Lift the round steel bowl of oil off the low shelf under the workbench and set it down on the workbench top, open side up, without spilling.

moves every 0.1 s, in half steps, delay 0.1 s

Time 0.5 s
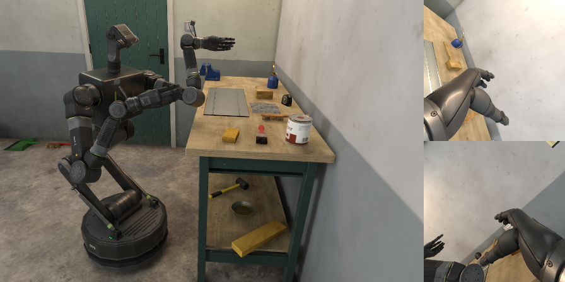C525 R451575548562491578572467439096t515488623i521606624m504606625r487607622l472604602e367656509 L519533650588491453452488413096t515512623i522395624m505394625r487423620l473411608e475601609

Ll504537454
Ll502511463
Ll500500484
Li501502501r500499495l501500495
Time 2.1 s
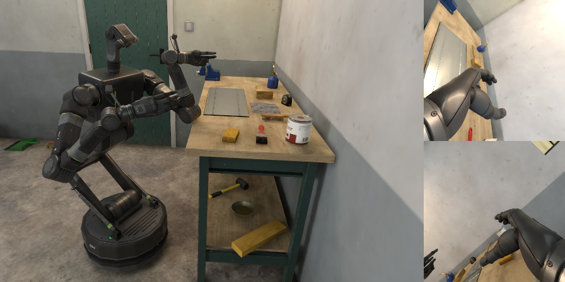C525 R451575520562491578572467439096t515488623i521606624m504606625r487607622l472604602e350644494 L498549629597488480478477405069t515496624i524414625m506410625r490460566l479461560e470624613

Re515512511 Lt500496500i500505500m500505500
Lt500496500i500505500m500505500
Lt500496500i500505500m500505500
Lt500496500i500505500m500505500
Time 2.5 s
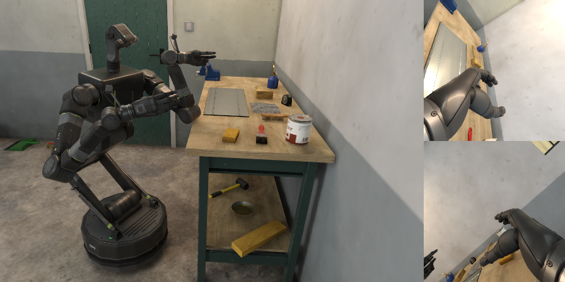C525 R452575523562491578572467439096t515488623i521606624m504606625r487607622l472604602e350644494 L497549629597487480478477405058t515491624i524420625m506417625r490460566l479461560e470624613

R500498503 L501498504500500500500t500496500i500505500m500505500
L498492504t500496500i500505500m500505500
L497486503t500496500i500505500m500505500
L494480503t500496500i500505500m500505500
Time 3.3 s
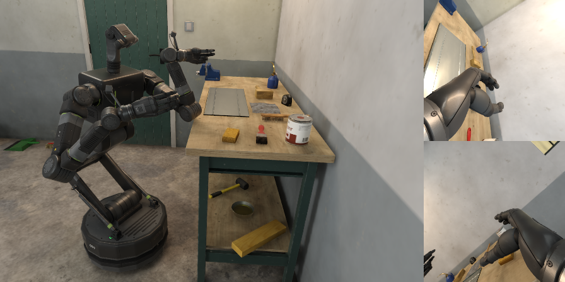C525 R452575523562491578572467439096t515488623i521606624m504606625r487607622l472604602e350644494 L497546629597487480478477405035t515481624i524433625m506429625r490460566l479461560e471620611

Lt500495500i500505500m501505500
R500496503 L498498504t500495500i500505500m500505500
R497486503e496486496 L496488504t500495500i500506500m500505500e499490501
R496470504e490464495 L494472505499500499500t500495500i500506500m500505500e494476505
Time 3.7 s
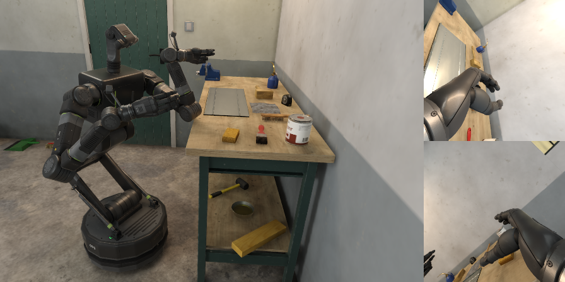C525 R452575523562491578572467439096t515488623i521606624m504606625r487607622l472604602e350644494 L497546629597487480478477405023t515475625i524439626m506435625r490460566l479461560e471620611

R494454505499500499500e485444495 L494454505t500495500i500506500m500505500e487462509
R497442506e487434495 L495444507t500495500i500506500m500505500e485452511
R498440504e493432495 L497442506t500495500i500506500m500505500e486448508
R500444503e494438497 L501446501t499495500m500505500e486454508
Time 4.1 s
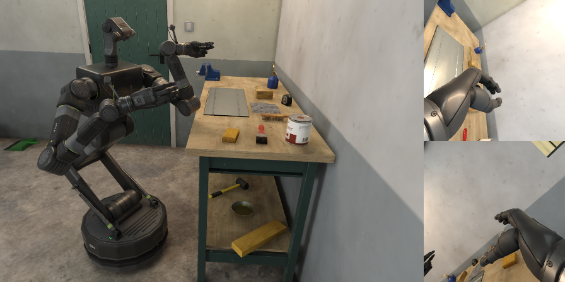C525 R451566523562491578572466439096t515488623i521606624m504606625r487607622l472604602e348635493 L495536630597486481478476405010t516469625i524446626m506442625r490460566l479461560e469613612

R501456501e490444501 L503454500t499494500m500505500e485462511
R501458501e490446501 L501458501t500494500m500505500e487464512
R501458501e490444501 L501458501t500494500m500504500e488464511
R501458501e490444501 L501458501t500494500e488464511
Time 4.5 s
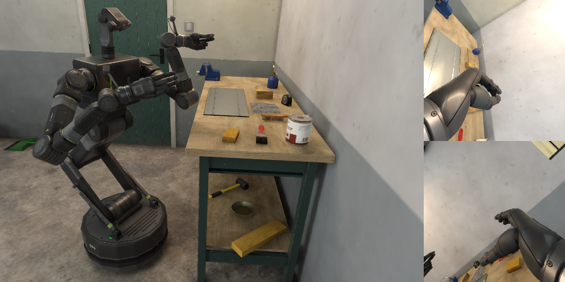C525 R451556523562491578572467439096t515488623i521606624m504606625r487607622l472604602e346623493 L496527629597487480478477405000t515462625i524450626m506448626r490460566l479461560e467604614

R501468501e484448501 L503468503t500497499i499501499m500502499e485474514
R503484503501500501500e486464502 L503484503501500501500t501494498i499503499m500503499r500500498l500500499e488488511
R501496501e492482500 Lt501493497m499504498r500500497l501500497e494498505
Re499498499 Lt500496499m499502499r500500497
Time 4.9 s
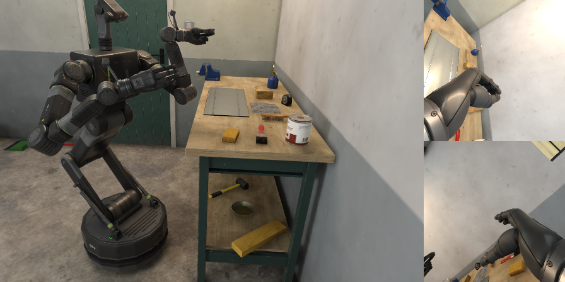C525 R452551523562491578572467439096t515488623i521606624m504606625r487607622l472604602e344613493 L496522629597487481478477405000t515459624i524450626m507450625r490460565l478461559e464599616

Li499502499r500500497l501500497
Lm500502499l500499498
Lr500499498
hold
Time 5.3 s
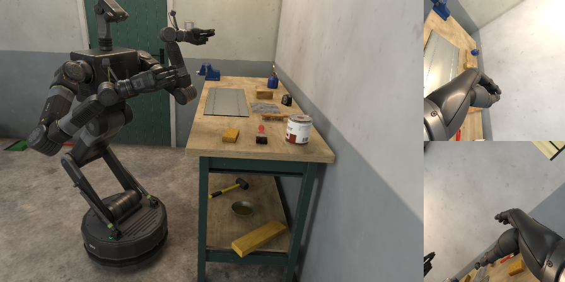C525 R452552523562491578572468439096t515488623i521606624m504606625r487607622l472604602e343613493 L497522629597488480478477405000t515459624i523450625m506450625r490460562l479460555e464599616

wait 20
R500498492 L501512504500498500500
R501498480 L503526506501496501500
R501496469 L505548509503494503500
R501496463 L507566510506492503500e477568537
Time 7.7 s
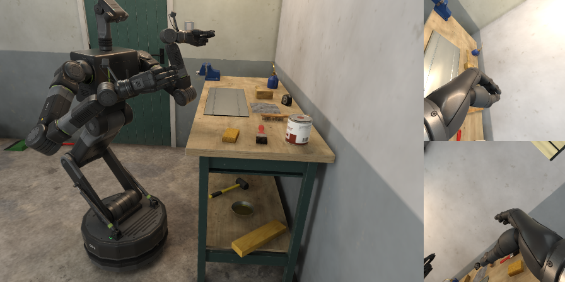C525 R452552521562491578573468439096t515488623i521606624m504606625r487607622l472604602e343612492 L497525629598488481479477405000t515459624i523450625m506450625r490459561l479460555e463601617

R500496462 L507586513507490505500e467586552
R500498462 L506598516508488506500e456594562
R501498466 L504604519508488506500e445594567
R501498472 L499604520508488506500e439588570
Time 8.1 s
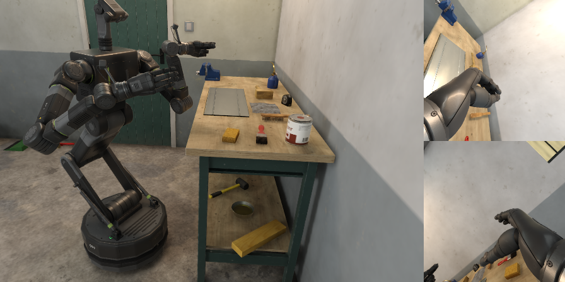C525 R452551513562491578572468439096t515488623i521606624m504606625r487607622l472604602e342610491 L498541631599492488486481403000t515459624i523450625m506450625r490459561l479460555e457617626

R499496484 L496604522507488507500e433580572
L493606525507488507500e428572575
R500498503 L488602528507488507500e425562575
L483602529507488507500e423554576
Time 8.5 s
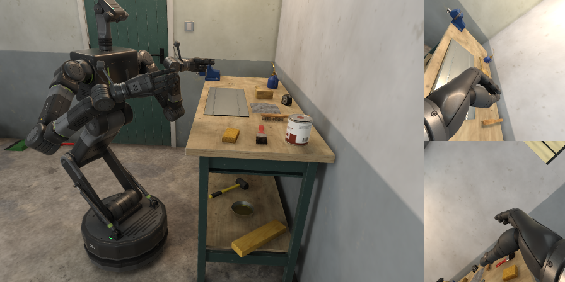C525 R452551509562491578572467439096t515488623i521606624m504606625r487607622l472604602e343611492 L498562635600496495495486401000t515459624i523450625m506450625r490459561l479460555e444633641

L479600530507488507500e421544576
L476598533508488509500e419536575
R500498503 L472596534507488510500e416528572
L466596537507488510500e415520570
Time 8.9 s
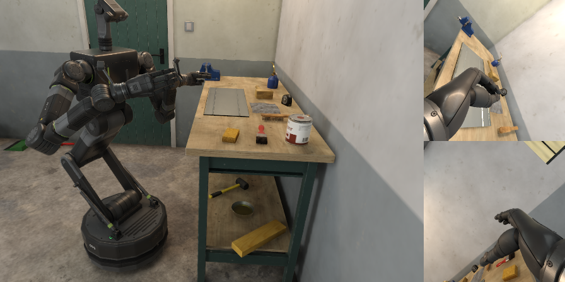C525 R452551509562491578572468439096t515488623i521606624m504606625r487607622l472604602e343611492 L494582641600501503503491400000t515459624i523450625m506450625r490459561l479460555e428643657

L460592539504490510500e411514566
L459588541504490510500e393512547
L456584544502490511500e388504541
L450584543504490513500e396494547
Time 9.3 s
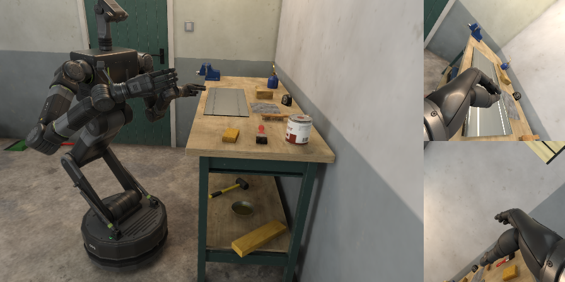C525 R452551509562491578572468439096t515488623i521606624m504606625r487607622l472604602e343611492 L486601649599507510511496401000t515459624i523450625m506450625r490459561l479460555e409646670

L446582545501492516500e411484557
L446580545499494517500
L447580543495494518500
L452580539493494522500
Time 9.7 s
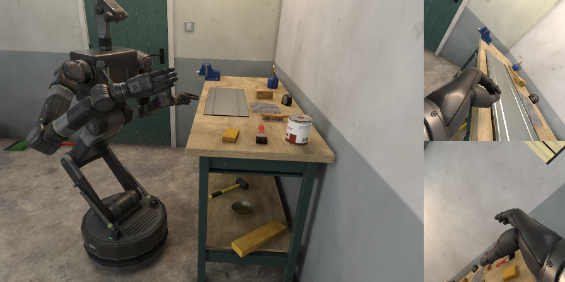C525 R452551509562491578572467439096t515488623i521606624m504606625r487607622l472604602e343611492 L476618658597516516516498401000t515459624i523450625m506450625r490459561l479460555e390644680

L458582531490496525500e441476530
L467582523488498528500e454480521
L478588509485498531500e469488507
L492588500483498532500e481498488
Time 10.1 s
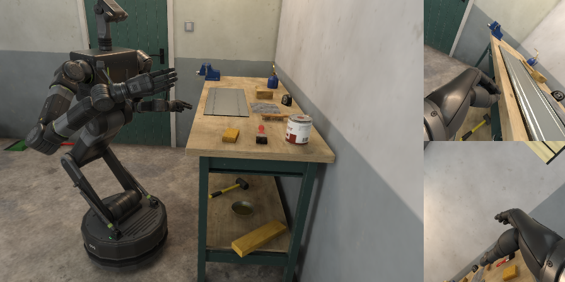C525 R452551509562491578572468439096t515488623i521606624m504606625r487607622l472604602e343612492 L466635664593532517519495402000t515459624i523450625m506450625r490459561l479460555e378639687

L502592487483498532500e495506474
L511594479483498532500e507514466
L515594472483496532500e517518460
L517592471483496532500e521520458
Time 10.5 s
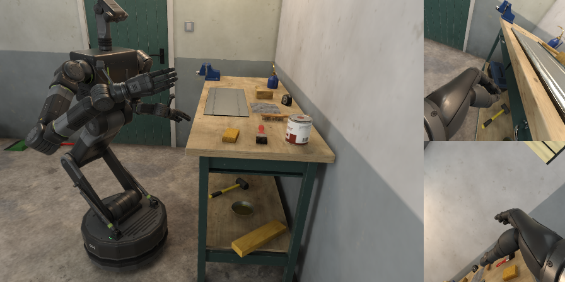C525 R452551509562491578572467439096t515488623i521606624m504606625r487607622l472604602e343611492 L465654663584553513523488403000t515459624i523450625m506450625r490459561l479460555e376639683

L515586472485496528500e520518460
L514576476489498524500e518514467
L508556482492498518500e515510475
L505538487495500513500
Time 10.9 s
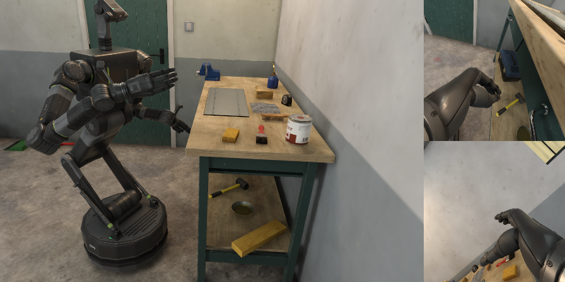C525 R452551509562491578572468439096t515488623i521606624m504606625r487607622l472604602e343611492 L468672657572568509528484405000t515459624i523450625m506450625r490459561l479460555e379643675

L503518494497500506500
hold
hold
hold
hold
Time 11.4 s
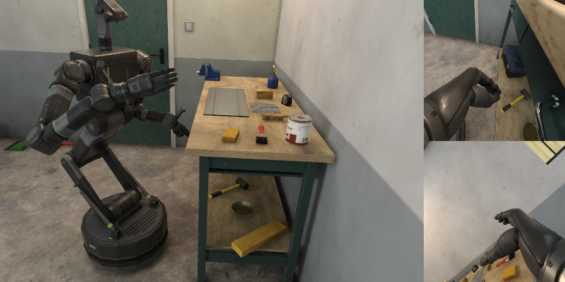C525 R452551509562491578572467439096t515488623i521606624m504606625r487607622l472604602e343611492 L468677655569572508529483406000t515459624i523450625m506450625r490459561l479460555e381644673

hold
R504498502 L503500500
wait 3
Lt501499499
Lt501502499
L501500501t501504500
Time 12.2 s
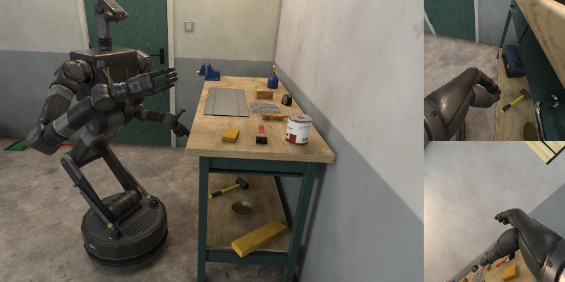C525 R452551509562491578572467439096t515488623i521606624m504606625r487607622l472604602e343611492 L468677655569572508529483406000t515459624i523450625m506450625r490459561l479460555e381644673

Lt500506501
Lt500508501
Lt499508501
Lt499507501
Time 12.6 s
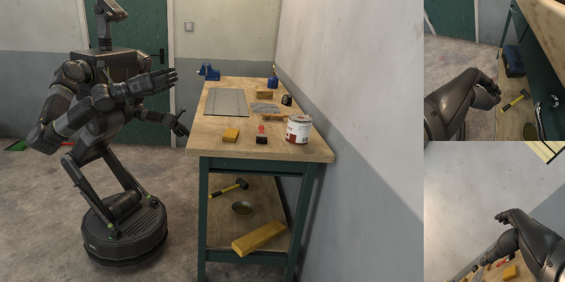C525 R452551509562491578572467439096t515488623i521606624m504606625r487607622l472604602e343611492 L468677655569572508529483406000t515466625i523452625m506452624r490459561l479460555e381644673

Lt499508501
Lt499507500
Lt499506500
Lt499506500
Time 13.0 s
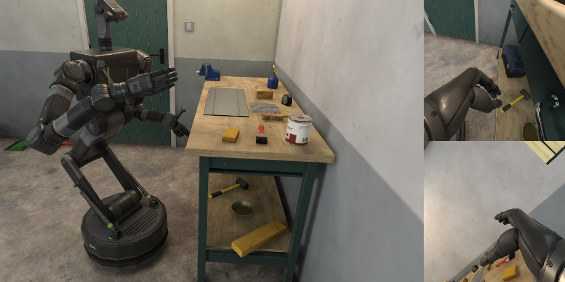C525 R452551509562491578572467439096t515488623i521606624m504606625r487607622l472604602e343611492 L468677655569572508529483406009t514475626i523452625m506452624r490459561l479460555e381644673

Lt499507500
Lt499507500
Lt499507499
R504502502 L501502501t499506499
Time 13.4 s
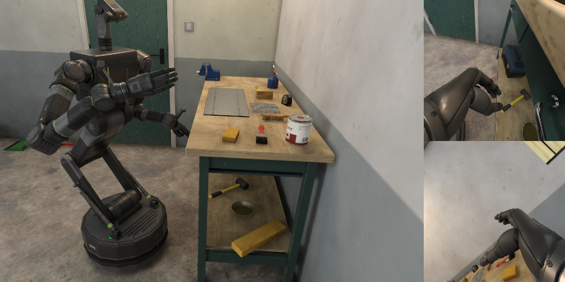C525 R452551509562491578572467439096t515488623i521606624m504606625r487607622l472604602e343611492 L468677655569572508529483406016t512483626i523452625m506452624r490459561l479460555e381644673

R504508502e501510499 L501508501e500508500
R504520502e503520497 L501518501e500518500
R503530500e503532497 L501528501e500530500
R503536500e504540496 L501536501e500536500
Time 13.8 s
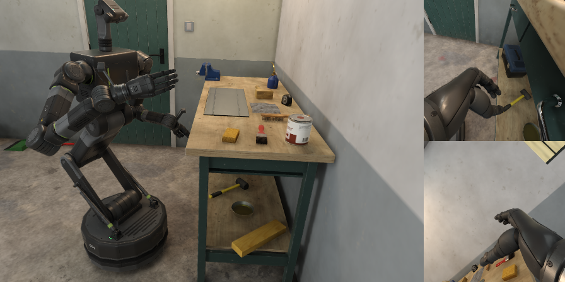C525 R452553509562491578572468439096t515488623i521606624m504606625r487607622l472604602e343613492 L468679655569572508529483406022t512488625i523452625m506452624r490459561l479460555e381645673

R503546500e503548497 L500546500e500542500
R506554500499500501500e501554499 L500554500500500503500e499544499
R504558499e501554499 L500556500e500544497
R503554500e500552497 L501552501e499544499
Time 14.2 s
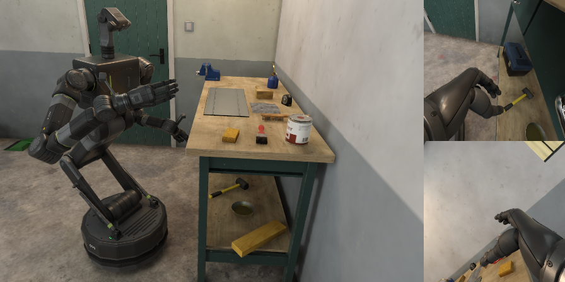C525 R453563509562491578572468439096t515488623i521606624m504606625r487607622l472604602e344623492 L468688655568573508529483406022t512488625i523452625m506452624r490459561l479460555e381653673

R503550500501500501500e500550494 L501550501e500544500
R504544502e502548493 L501546501e500542500
R504542502e502544490 L501542501e501542501
R503544500e502546490 L501544501e501542501
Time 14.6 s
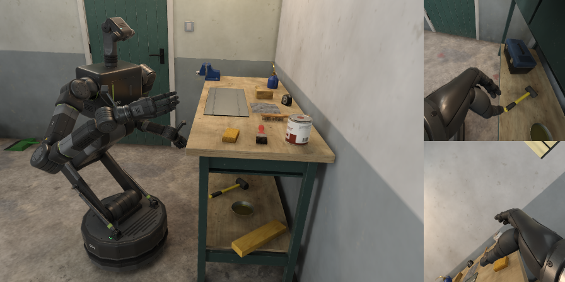C525 R453573508562492578573468439096t515488623i521606624m504606625r487607622l472604602e344633491 L468698656568573508529484406022t512488625i523452625m506452624r490459561l479460555e381661673

R503546500e500548492 L500546500e500544500
R503546500e502548490 L501546499e501544499
R501546501e502548490 L500546500e501544499
R501544501e502548487 L501546501e501544501
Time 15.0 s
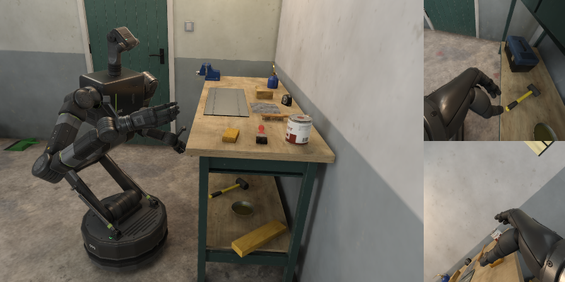C525 R453583508562492578573468439096t515488623i521606624m504606625r487607622l472604602e344642489 L468707655568573508529483406022t512488625i523452625m506452624r490459561l479460555e381670673

R503546500e503548489 L501546501e501544501
R504548502e503550489 L501548501e501544499
R503550500e502552490 L501550501501500501500e501544499
R501544501e502548487 L499546501e500542500
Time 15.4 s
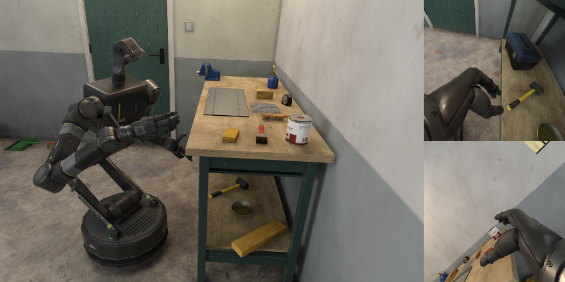C525 R454592508562492578573468439096t515488623i521606624m504606625r487607622l472604602e344652486 L468717656568573508529484406022t512488625i523452625m506452624r490459561l479460555e381679673

R501542501e502546487 L500544500e500542500
R500542503e502546487 L500544500e500540500
R500540503e503546486 L501540501e501542501
R500540503e505546485 L501540501e501542501
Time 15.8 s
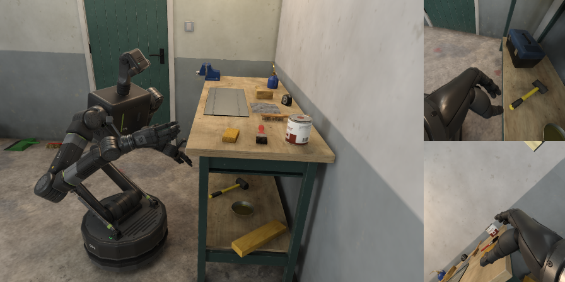C525 R454601508562492578573469439096t515488623i521606624m504606625r487607622l472604602e344661484 L468726656567574509529484406022t512488625i523452625m506452624r490459561l479460555e381687673

R500542503e505548485 L501544501e501542501
R500544503e503548486 L500546500e500542500
R500540503e505548485 L500544500499500499500e500540500
R498540504e508550485 L501542501e500540500
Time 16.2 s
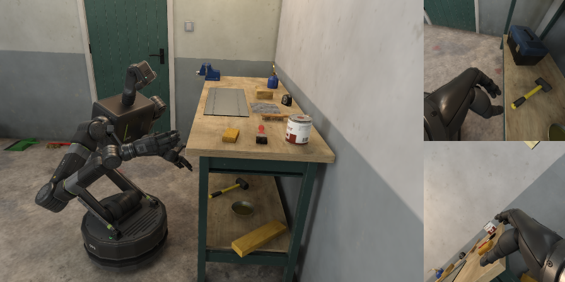C525 R454610508562492578573469439096t515488623i521606624m504606625r487607622l472604602e345670481 L468735656567574509529484406022t512488625i523452625m506452624r490459561l479460555e381695673

R498534504e509548483 L501538501e501540501
R497528506e511544479 L501530501e501540501
R496516504e511534482 L501520499499500499500e503532503
R494506505499498499500e509522489 L503512500e501520501
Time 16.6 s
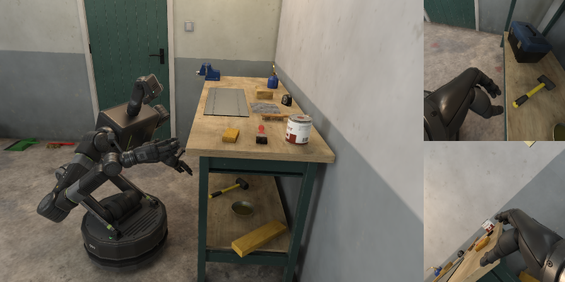C525 R453617508562492578573469439096t515488623i521606624m504606625r487607622l472604602e346680478 L468742655567573508529484406022t512488625i523452625m506452624r490459561l479460555e381703674

R494494505 L501502501500500497500
R497496506499500499500
R500500503 L499502501500500500500
hold
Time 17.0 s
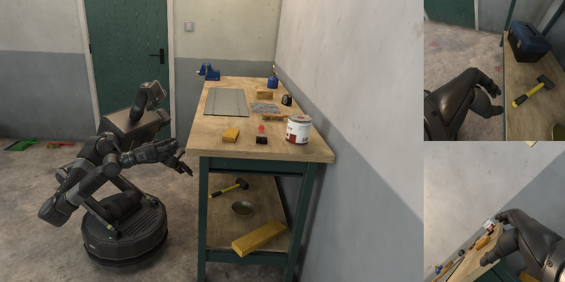C525 R452618509562492578573467440096t515488623i521606624m504606625r487607622l472604602e347682476 L468743655569572508529483406022t512488625i523452625m506452624r490459561l479460555e381706674

hold
L507506502496498501500
L518514499490498501500
L538526497483494502500
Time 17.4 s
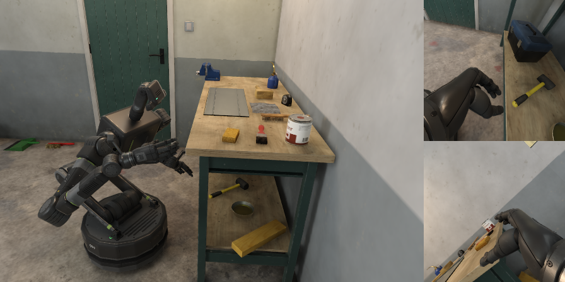C525 R452618509562492578573467439096t515488623i521606624m504606625r487607622l472604602e347682476 L469744655568573508529482406022t512488625i523452625m506452624r490459561l479460555e382706673

L557540494476492503500e543536482
L575550490469490504500e562546476
L587556488466488507500e575550472
L594556484466486510500e586552461
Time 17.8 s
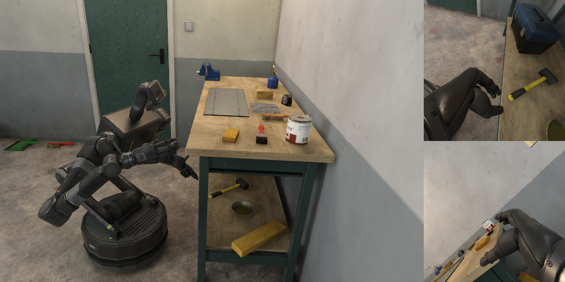C525 R453618509562492578573468439096t515488623i521606624m504606625r487607622l472604602e347682476 L479751654567575500534469411022t512488625i523452625m506452624r490459561l479460555e390712670

L598552480467486511500e595548456
L600548476467484511500e605544452
L600542473467484514500e610536451
L599538471468482516500e615526448
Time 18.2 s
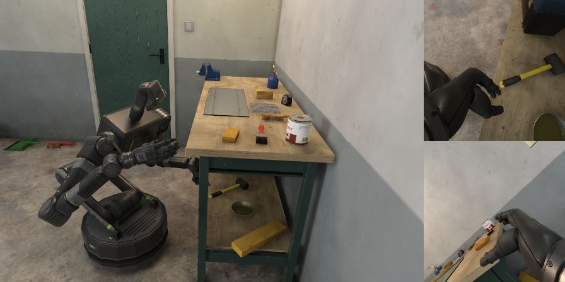C525 R453618509562492578573467439096t515488623i521606624m504606625r487607622l472604602e347682476 L498762649562578489545453424022t512488625i523452625m506452624r490459561l479460555e408722661

L599538469470482517500e618514448
L600542467471482519500e622504450
L599544469474484519500
L590544474477484516500
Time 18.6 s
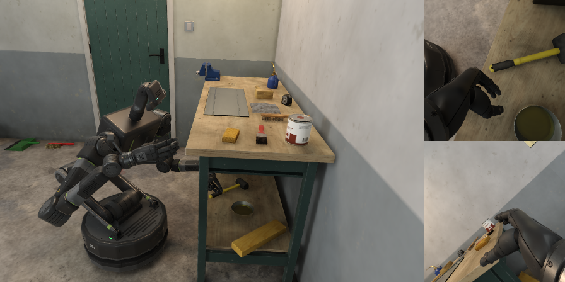C525 R453618509562492578573467439096t515488623i521606624m504606625r487607622l472604602e347682476 L518771642555581479560445442022t512488625i523452625m506452624r490459561l479460555e431726651

L577542478480486513500
L554532485485490511500
L536520492490494507500
L516510496
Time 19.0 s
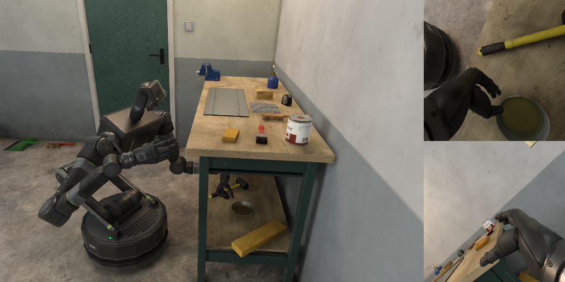C525 R453618509562492578573467439096t515488623i521606624m504606625r487607622l472604602e347682476 L534779637549583472570444456022t512488625i523452625m506452624r490459561l479460555e451722644

hold
hold
hold
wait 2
L497498500
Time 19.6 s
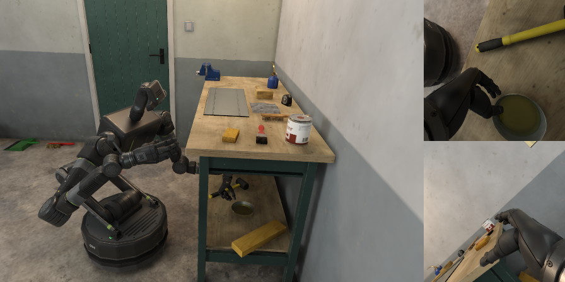C525 R453618509562492578573467439096t515488623i521606624m504606625r487607622l472604602e347682476 L536781637548583472571444458022t512488625i523452625m506452624r490459561l479460555e454721643

hold
hold
hold
L499510499500498500500t500498499
L500520494
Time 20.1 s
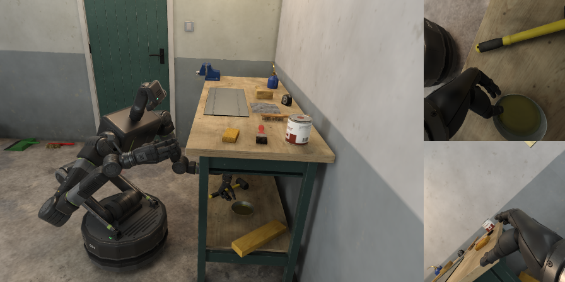C525 R453618509562492578573467439096t515488623i521606624m504606625r487607622l472604602e347682476 L536781636548583472571444458022t512488625i523452625m506452624r490459561l479460555e453722643

L505534490
L509540489
L507540490
L507532493
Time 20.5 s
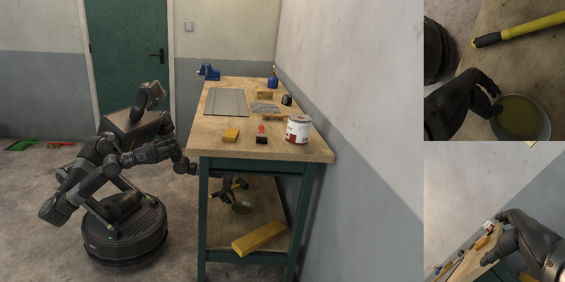C525 R453618509562492578573468439096t515488623i521606624m504606625r487607622l472604602e347682476 L537788635548583472572444458020t512486624i523452625m506452624r490459561l479460555e455721642

L509524495
L507518496
hold
hold
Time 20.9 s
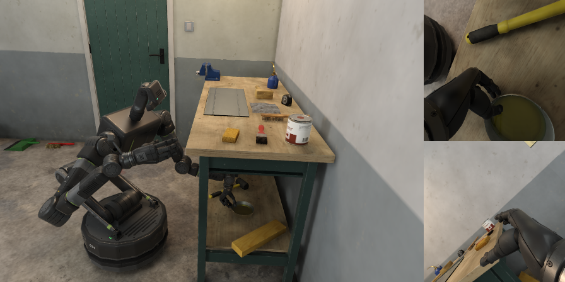C525 R453618509562492578573467439096t515488623i521606624m504606625r487607622l472604602e347682476 L538793633548583472572444458020t512486624i523452625m506452624r490459561l479460555e458720640

L500498500
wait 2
Lt501484502
Lt502481501
Lt503479500
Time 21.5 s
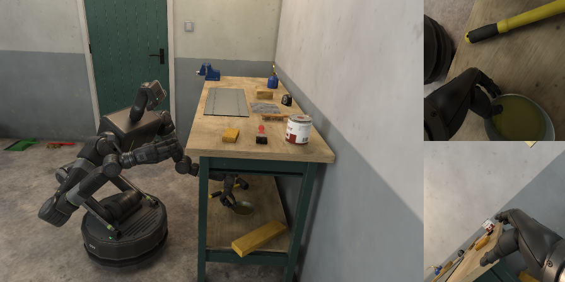C525 R453618509562492578573468439096t515488623i521606624m504606625r487607622l472604602e347682476 L539793633548583472572444458017t512484624i523452625m506452624r490459561l479460555e458720640

Lt503480497
Lt504474494
Lt505473491
Lt505470488
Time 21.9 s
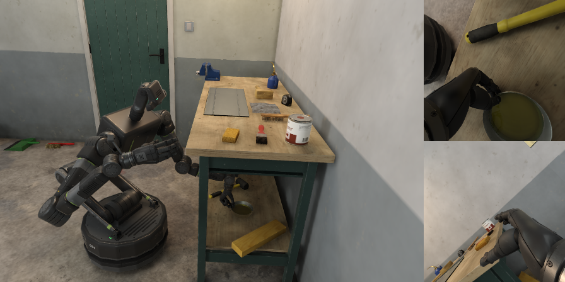C525 R453618509562492578573467439096t515488623i521606624m504606625r487607622l472604602e347682476 L539793633549583472572444458000t514464625i523450625m506450625r490459561l479460555e458720640

Lt505473489i499504498m500505498
L497504503t504475489i499506498
Lt504476490m499507497
hold
